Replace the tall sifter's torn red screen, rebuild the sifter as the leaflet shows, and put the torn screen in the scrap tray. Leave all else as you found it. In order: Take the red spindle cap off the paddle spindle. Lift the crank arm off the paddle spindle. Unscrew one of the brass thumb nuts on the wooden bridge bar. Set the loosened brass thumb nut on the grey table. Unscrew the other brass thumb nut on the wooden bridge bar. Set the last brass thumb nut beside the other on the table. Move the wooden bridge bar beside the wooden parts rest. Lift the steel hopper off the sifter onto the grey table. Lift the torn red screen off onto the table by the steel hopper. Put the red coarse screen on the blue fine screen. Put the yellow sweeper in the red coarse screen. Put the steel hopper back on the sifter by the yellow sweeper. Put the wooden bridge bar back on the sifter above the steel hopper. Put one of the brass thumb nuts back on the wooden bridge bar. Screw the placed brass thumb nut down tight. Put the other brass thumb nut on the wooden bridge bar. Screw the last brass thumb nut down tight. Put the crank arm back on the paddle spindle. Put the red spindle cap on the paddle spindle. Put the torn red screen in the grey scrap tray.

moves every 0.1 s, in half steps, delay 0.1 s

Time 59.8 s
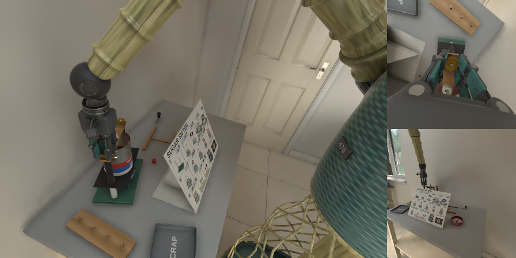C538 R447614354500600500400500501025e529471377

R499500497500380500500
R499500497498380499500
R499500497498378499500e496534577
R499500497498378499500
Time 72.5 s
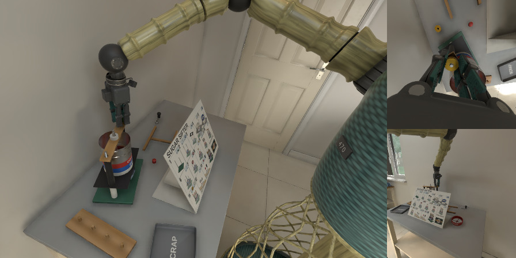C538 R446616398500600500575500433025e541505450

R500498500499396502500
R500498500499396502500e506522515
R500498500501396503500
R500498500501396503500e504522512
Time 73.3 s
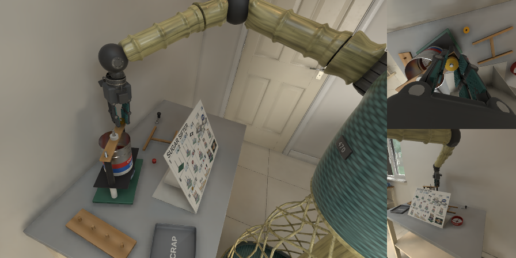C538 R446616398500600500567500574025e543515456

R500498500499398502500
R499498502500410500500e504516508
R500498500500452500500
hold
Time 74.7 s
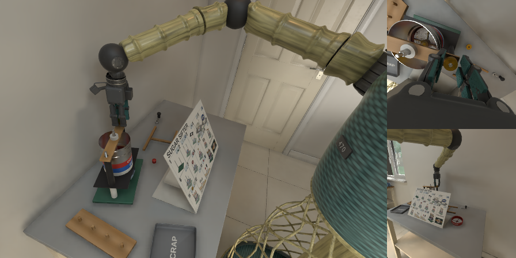C538 R446616398500600500494500600035e543519457

R501498496500528500500e491464482
R501498496500572500500e482406452
R499496496500600500500e478372425
R501494498500608500500e480398428
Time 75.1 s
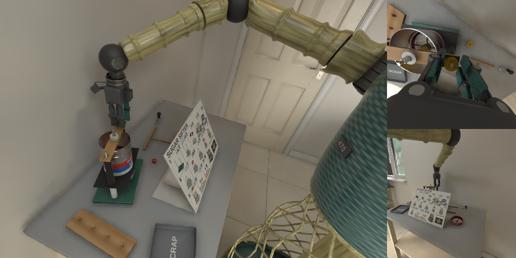C538 R446616398500600499519501598035e542510453

R500494500500610500500
R501500503500608500500
R499502504499608497500e492470468
R500498500499610497500
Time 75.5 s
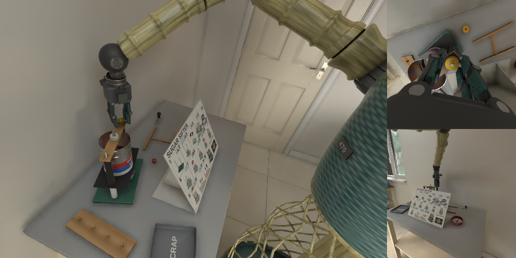C538 R446616398499600500584501554035e539493441

R501498496501614498500e492468461
R501498496500614500500
R500500500500614500500
R500500500501614498500e489468450
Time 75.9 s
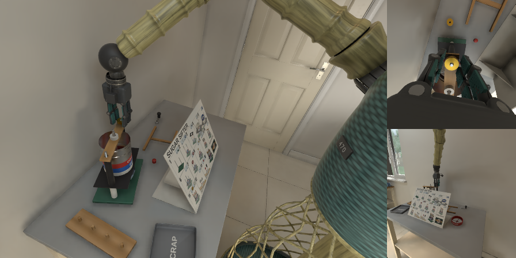C538 R446616398500600499596500472035e537486433

R499498497501616498500
R501498498500620500500
R501498498500620500500
R502500501501618498500e491476438
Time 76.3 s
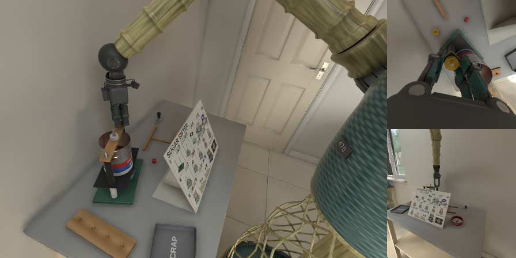C538 R445616398500600500540500408035e534479421

R500498500501618498500
R500500500498620499500
R501498498500618500500
R501498498500618500500
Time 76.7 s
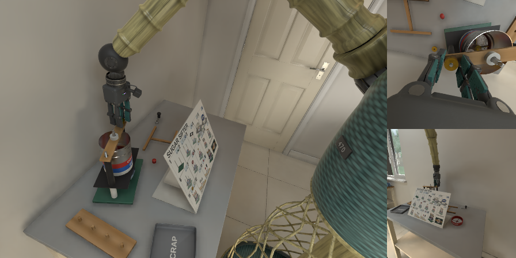C538 R446616398500600500464500407035e532474407

R501500498500618500500e489492431
R500502500501618498500
R499500502499616497487
R500498500500580500500
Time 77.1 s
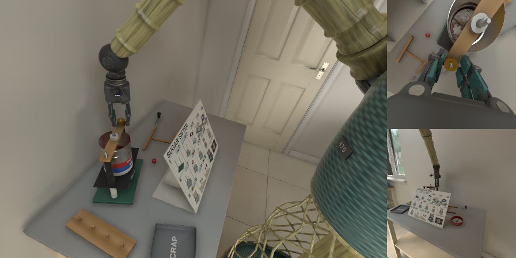C538 R446616398500600500402500481035e530472391

R501498498500532500500
hold
R500498500500496500500
R500498500502458501494
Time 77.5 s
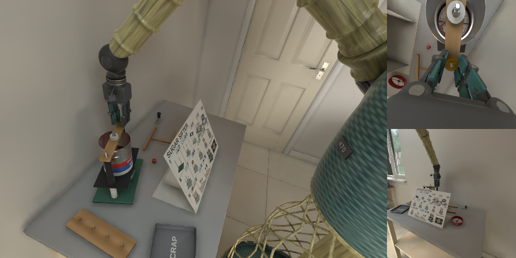C538 R446616398500600499402500518026e529472384

R501498498501410503500
R501498498499384502500e510500577
R501498498497378501500
R499496497498380499500
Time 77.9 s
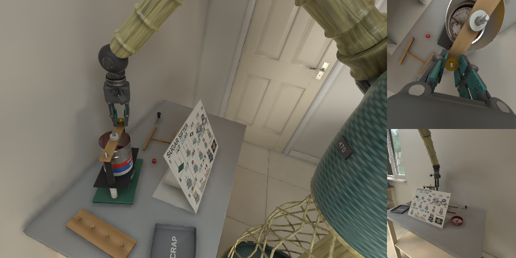C538 R446616398500600501407500464025e530472393

R499496497500382500500
R499496497499380502500e513518582
R499496497497378501500
R501496498497380501500
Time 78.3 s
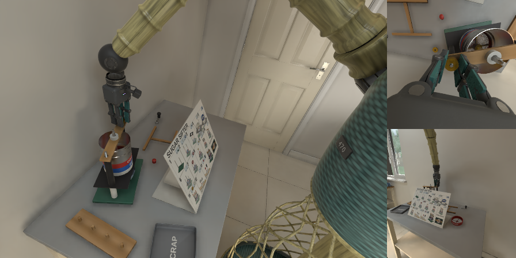C538 R446616398500600501470501405025e532475409

R499496497499382502500
R499496497499380502500
R499496497499382502500e513534568
R499496497499382502500
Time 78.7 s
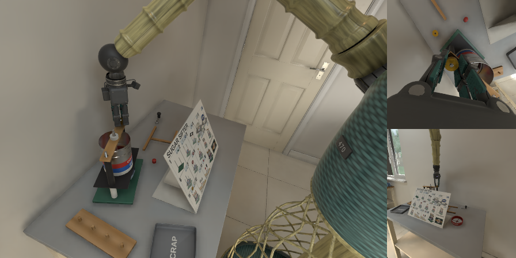C538 R446616398500600501547500412025e535480423

R501496498497384501500
R499496497497386501500
R499496497500386500500e513538551
R499496497500388500500
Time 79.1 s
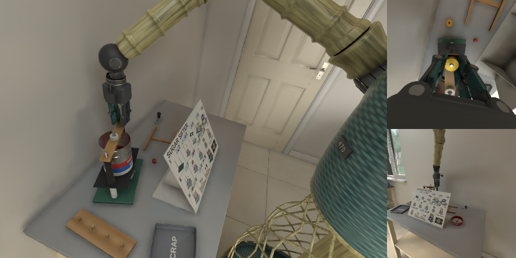C538 R446616398500600500600500490025e537488434

R501496498499388502500e513546551
R501496498497390501500
R500496500498392499500
R501496498500392500500e508532528
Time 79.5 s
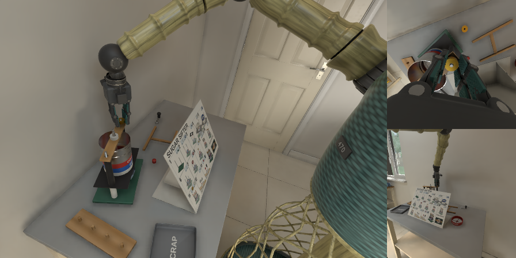C538 R446616398500600500574500567025e539497444

R499496497499392502500e508540532
R501496498499398502500e513560544
R500496500500436500500e509554535
hold
